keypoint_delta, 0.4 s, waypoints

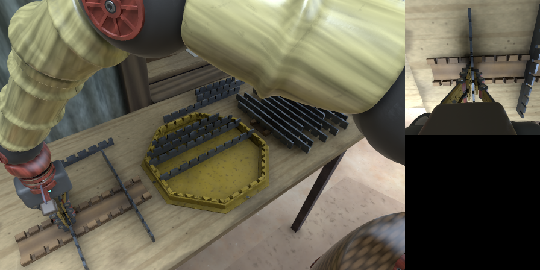R -319 627 338, 0 100 0, 82 0 58, 6. Base. Camera 662, 2 69 72, 100 -3 0

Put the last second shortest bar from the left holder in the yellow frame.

R520440510505500503495500497
